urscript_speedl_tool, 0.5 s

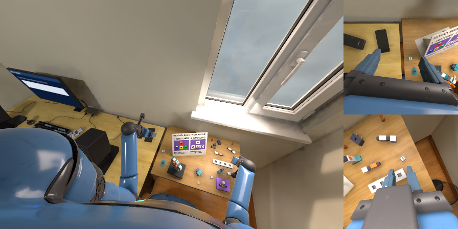R 475 868 285, 25 88 40, 84 1 -54, 30. L -159 672 422, 25 85 46, 88 1 -48, 94. Base. Camera 1711, 0 76 65, 100 0 0

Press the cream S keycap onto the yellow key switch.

speedl(in_tool([0.051, 0.014, 0.108, 0.36, -0.08, -0.73]), a=5) # right
rq_move(173) # right
speedl(in_tool([0.000, 0.000, 0.000, 0.00, 0.00, 0.00]), a=5) # left
rq_move(0) # left
set_base([0.000, 0.000, 0.000])
